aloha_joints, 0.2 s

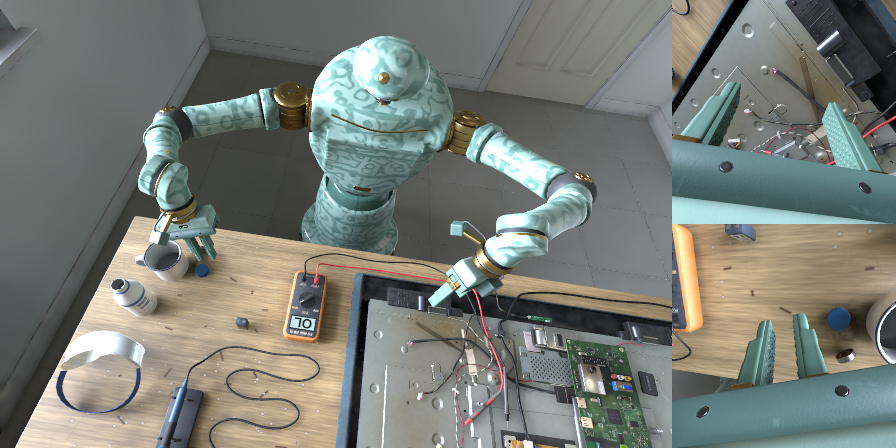R joints 106 68 -63 99 -120 111 -16, 586 -358 143, 28 25 -93, 22 -96 -19, 18. L joints 129 43 -85 91 138 -106 116, 619 186 201, 23 -26 -94, -49 80 -34, 76. Torso joints 129. Camera 894 -74 878, -51 0 -86, -13 99 8
[2.258, 0.752, -1.484, 1.588, 2.401, -1.847, 2.033, 0.69, 1.856, 1.185, -1.107, 1.725, -2.095, 1.943, -0.274, 0.16, 0.129]

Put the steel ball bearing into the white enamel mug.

[2.258, 0.752, -1.484, 1.589, 2.401, -1.847, 2.034, 0.69, 1.784, 1.301, -1.081, 1.819, -2.034, 1.849, -0.324, 0.25, 0.129]
